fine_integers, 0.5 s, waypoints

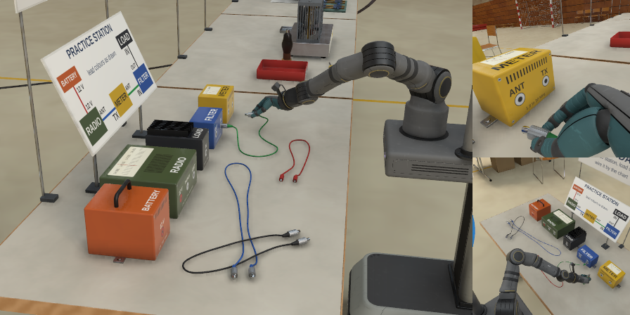R 606 -61 52, 75 21 -63, 26 -96 0, 3, tips 15 29 104, 13 50 105, 5 38 52. Base. Camera 298 1995 821, 16 -90 -41, -98 -18 1
60625,-6140,5241,-27077,-3634,-12966,288,1472,2856,10446,1314,5021,10498,529,3786,5218,0,0,0

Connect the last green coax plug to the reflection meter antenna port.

65655,-10786,4517,-28302,-98,-13622,0,1736,5122,9479,1737,2875,9501,525,3793,5217,3,-1,0
